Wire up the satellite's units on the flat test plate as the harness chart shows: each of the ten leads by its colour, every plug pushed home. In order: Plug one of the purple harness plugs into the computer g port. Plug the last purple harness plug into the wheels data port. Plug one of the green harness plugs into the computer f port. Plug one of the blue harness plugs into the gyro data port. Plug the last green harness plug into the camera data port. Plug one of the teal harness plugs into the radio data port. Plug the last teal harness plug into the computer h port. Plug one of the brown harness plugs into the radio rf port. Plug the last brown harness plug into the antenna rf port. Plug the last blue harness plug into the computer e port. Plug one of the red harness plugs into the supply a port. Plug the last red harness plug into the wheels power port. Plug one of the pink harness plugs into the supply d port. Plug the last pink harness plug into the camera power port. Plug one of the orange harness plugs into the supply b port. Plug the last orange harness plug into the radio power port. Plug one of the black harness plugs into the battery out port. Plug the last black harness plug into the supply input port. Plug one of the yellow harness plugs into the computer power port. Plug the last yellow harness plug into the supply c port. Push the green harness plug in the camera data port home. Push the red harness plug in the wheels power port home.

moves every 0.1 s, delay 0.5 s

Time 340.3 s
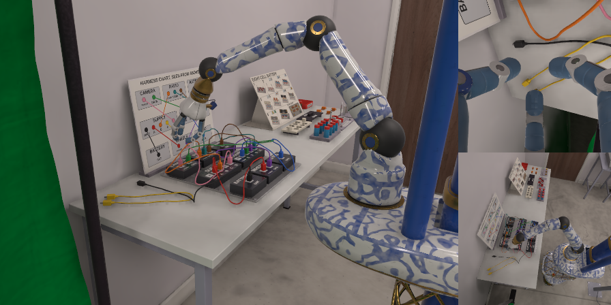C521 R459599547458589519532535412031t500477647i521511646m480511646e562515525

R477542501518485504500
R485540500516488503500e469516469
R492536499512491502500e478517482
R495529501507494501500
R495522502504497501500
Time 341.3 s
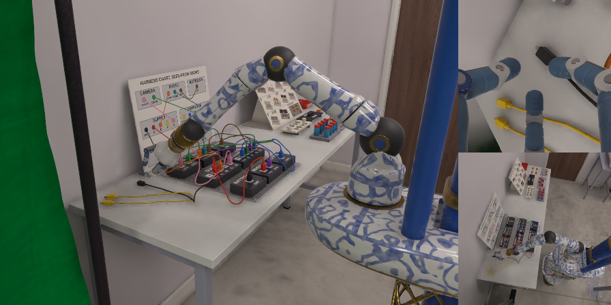C521 R432629548434568533560573468031t500477647i521511646m480511646e535535515

R493507503501499500500
R486514506501498500500
R485517507500498500500
R489516505500498500500
R493514503
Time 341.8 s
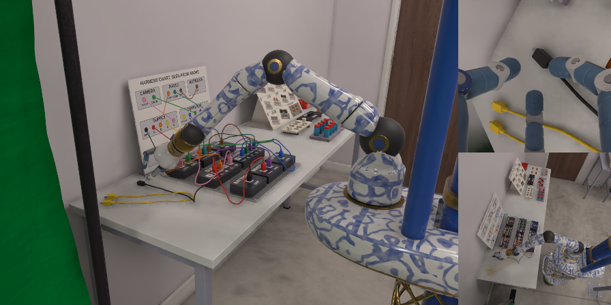C521 R431632549434567533560574469031t500477647i521511646m480511646e534538517

R496511502
R498506501
hold
R500500500m499501501
hold
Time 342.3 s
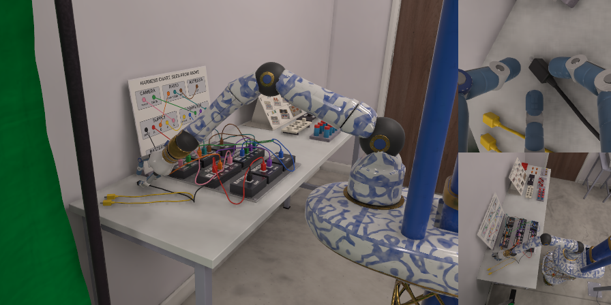C521 R425640551433567532561574472031t500477647i521511646m480511646e530546517

Rt500503500i498500501m501500501
R500501500t500505500i496499500m504499500
R500502500t500505500i496498500m504498500
R500503500t500505500i495498500m505498500
Rt500505500i496498500m504499500
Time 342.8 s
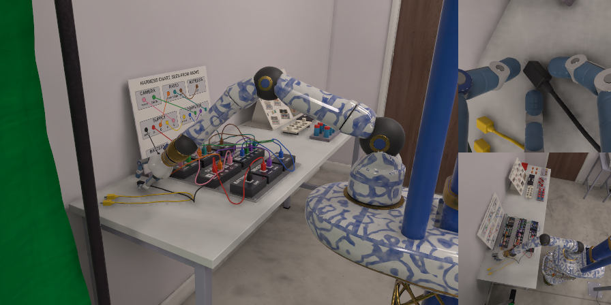C521 R425642551433567532561574472030t500477647i521511646m480511646e529549518

R499502500t500505500i496499500m504499500
R499502500t500505500i495499500m504499500
R500502500t500501500i498501500m501501500
Rt500504498i493498497m506498497
Rt500507496i489496495m511496495
